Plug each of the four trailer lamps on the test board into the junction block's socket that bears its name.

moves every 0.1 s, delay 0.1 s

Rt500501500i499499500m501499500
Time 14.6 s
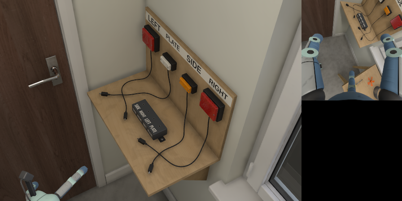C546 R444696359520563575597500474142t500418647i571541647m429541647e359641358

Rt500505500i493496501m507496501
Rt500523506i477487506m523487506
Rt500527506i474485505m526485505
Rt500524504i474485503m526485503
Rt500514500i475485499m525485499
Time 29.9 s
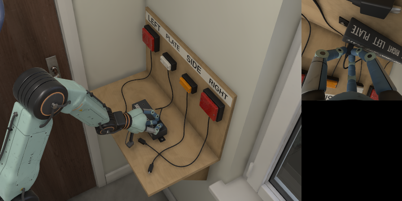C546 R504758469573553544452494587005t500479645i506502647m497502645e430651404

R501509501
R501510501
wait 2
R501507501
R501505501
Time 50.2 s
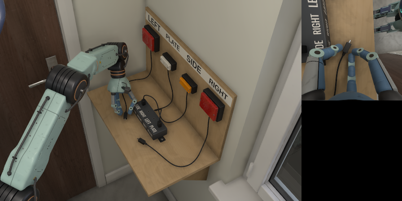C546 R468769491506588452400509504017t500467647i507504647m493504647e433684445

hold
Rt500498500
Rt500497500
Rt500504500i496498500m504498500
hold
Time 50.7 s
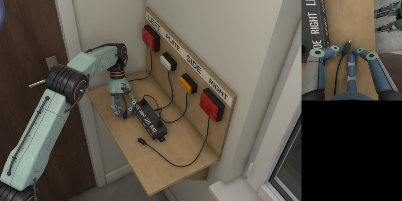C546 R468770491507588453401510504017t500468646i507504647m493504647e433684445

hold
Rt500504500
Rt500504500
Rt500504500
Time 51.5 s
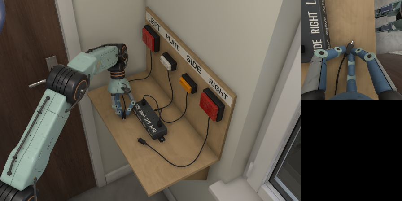C546 R468770491506588453401509504007t500476646i506501647m496501647e433684445

Rt500528484i462481462m537480462
Rt500524487i465482467m534482467
hold
R500499500501500500500
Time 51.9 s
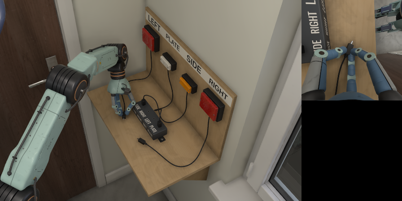C546 R468770491506588453401509504005t500477645i506501647m496501647e433684445

R501493500503500500500
R501487499507501501500
R501480497511502501500
R502476496515503501500
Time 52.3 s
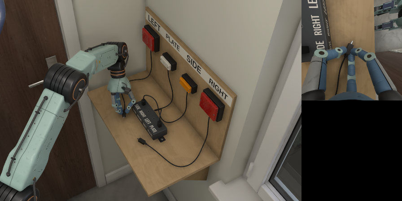C546 R468767491505591459400508506005t500477645i506501647m496501647e433680442

R504474496518504501500
R504474496518504501500
R505475496518505500500
R505476495518506500500
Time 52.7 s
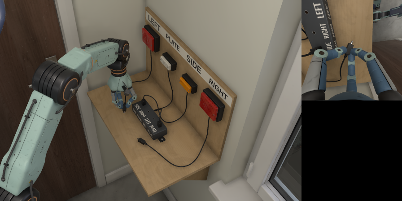C546 R469757490503598480401506512005t500477645i506501647m496501647e432666428

R506477494518506499500
R507477495518507498500
R507478495518507498500
R507479495518507498500
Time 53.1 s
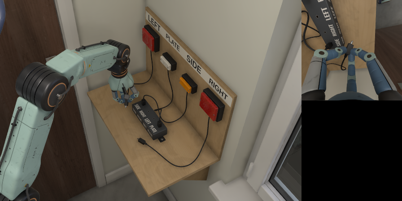C546 R472746488505599511403502524005t500477645i506501647m496501647e428654413

R508480494517508497500
R508481494516509497500
R508482494516509496500
R510483494516509496500
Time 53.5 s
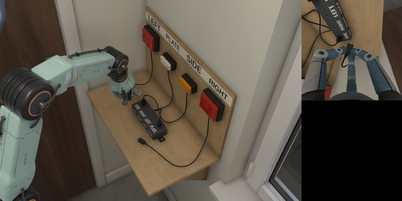C546 R476737487512593534407499536005t500477645i506501647m496501647e423647399

R510483494516509495500
R511484494515510495500
R512485494514510495500
R514487495514511494500
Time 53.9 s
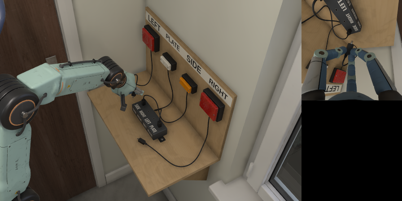C546 R481729484525581552412496548005t500477645i506501647m496501647e417643389

R515489495514512494500
R516491495514512494500
R519495495513513493500
R521501495511514493500
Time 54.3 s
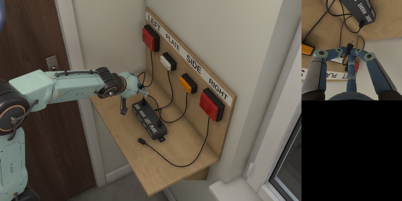C546 R488724482542566562422492562005t500477645i506501647m496501647e413642384

R520509495510514493500t500528485i462480461m537480461
R520518495509515493500t500526486i463481464m536480464
R515529496507516493500t500529483i460479458m538479458
R510537497504517493500t500532480i458478451m541477451
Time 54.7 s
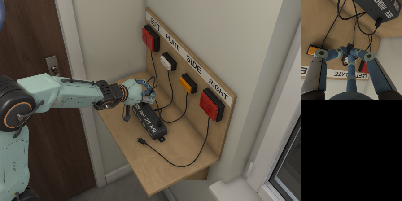C546 R497729480562552559436490576005t500478645i506501647m496501647e415643387

R503538498501515493500t500534478i457477448m542477448
R499536498499512494500t500531482i459479455m539478455
R498529498498506497500t500530482
R498520499497502500500t500525487i464481465m535481465
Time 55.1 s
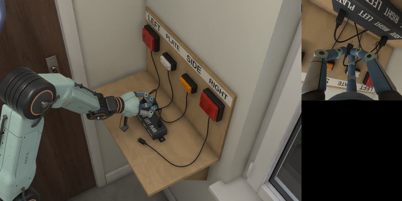C546 R499745479576545546451494587005t500478644i506501647m497501646e423648401

R499510500t500524488i465482467m534482467
hold
R500500500
hold
hold
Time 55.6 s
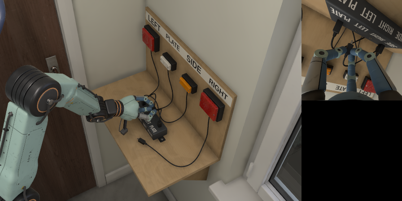C546 R498749479576547545451496587005t500477645i506501647m497501647e426650404

hold
R500503500
R500507500
R500509501
R500510500
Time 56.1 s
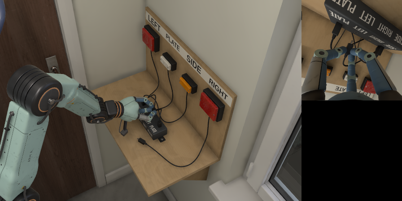C546 R498750479576547545451496587005t500477645i506501647m497501647e426650405

R500510500
R500508500
R500507500
R500506500
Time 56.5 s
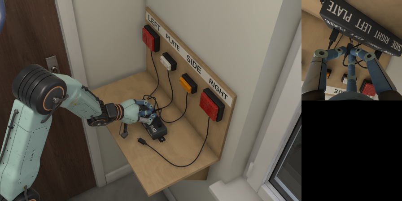C546 R498754479576547545451496587005t500477645i506501647m497501647e428652408

R500506500
R500506500
R500506500
R500507500t500526486i463481464m535481464
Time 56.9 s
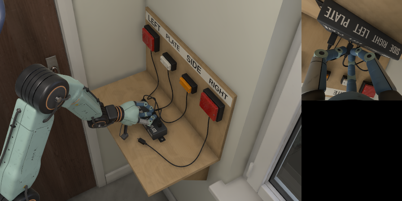C546 R498757479576546545451496587005t500477645i506501647m496501647e429653410

R500508500t500530483i460480458m538479458
R500509500t500533479i458478451m541478451
R501509500t500534478i457478448m542477448
R501508501
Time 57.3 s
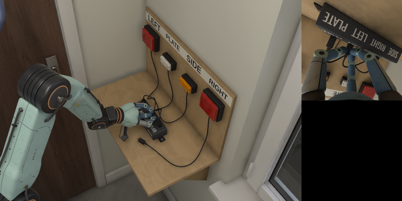C546 R498758479577546545451496587005t500478644i505501647m496501646e430654411

R501509501
hold
R501509501
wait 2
R501507501
R501504501
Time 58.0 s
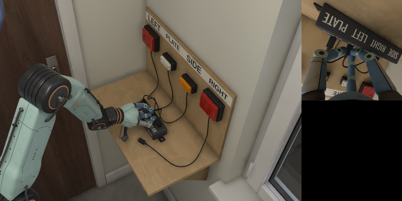C546 R498759479577545545451496587005t500478644i505501646m496501647e430655412

R501502501
R501500501
R501499500
R501499500
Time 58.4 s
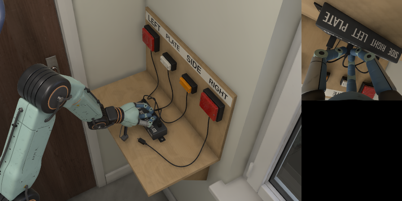C546 R498758479576546545451496587005t500478644i505501647m496501646e430654411

Rt500532480i459478452m540478452
hold
Rt500534478i457478448m541477448
hold
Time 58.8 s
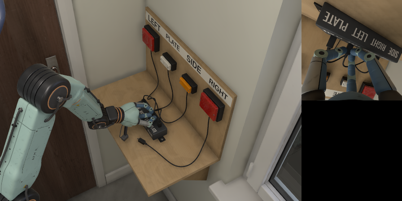C546 R498758479576547545451496587005t500478644i505501647m497501646e430654411

hold
Rt500509495i473487477m526486477
Rt500491500i502503500m497503500
Rt500488500
Rt500489500m497503500
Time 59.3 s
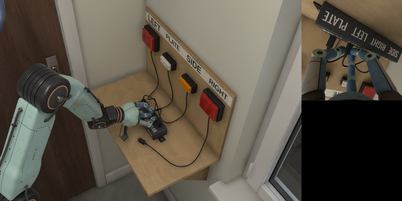C546 R498758479576547545451495587010t500473644i507502647m495502646e430654411

R500500500t500497501
Rt500503502
hold
Ri499500500
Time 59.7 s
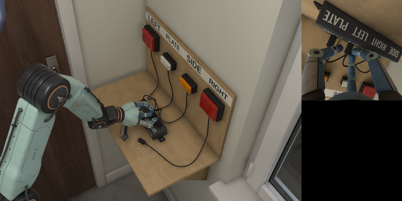C546 R499758479576547545451496587016t500468646i508504647m493504647e430654411

hold
hold
R494496496500500501500
R489492493501500502500
R489491492503501507500
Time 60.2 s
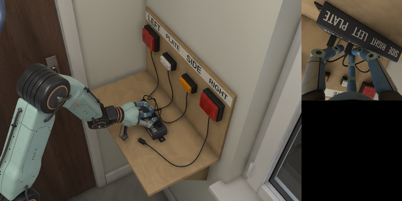C546 R498757478576547545451495587015t500470646i508504647m492504647e429653410

R492492493506502512500
R494492493507503515500
R495492493507503516500
R495492493507504517500
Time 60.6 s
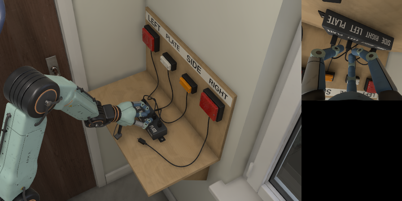C546 R493754475569555547456481588015t500470646i507504647m492504647e425648402

R495492492506504517500
R496493492506505517500
R497494491505505517500
R498494491505506517500
